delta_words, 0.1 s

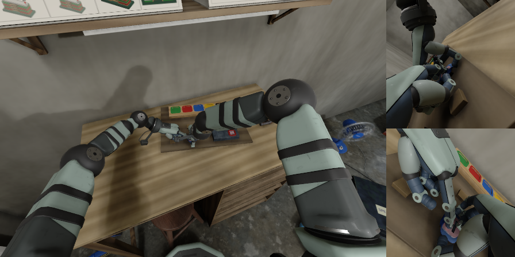R -7 584 454, -9 100 -3, -9 2 100, 24, tips 13 14 90, 13 66 90, 5 37 59, -9 34 53. L -70 588 455, 32 95 1, -95 31 -9, 0, tips 27 -65 79, 25 -100 99, 5 -34 54, -8 -32 49. Base. Head -8 48. Camera 589, 0 74 67, 100 0 0

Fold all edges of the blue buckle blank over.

R right 1 tipaway 0 close 18t500505499i501495500m500500498r500500499 L right 1 down 16 near 2 tipnear 1 tipleft 3t500500500i497523508m500500501r500500500
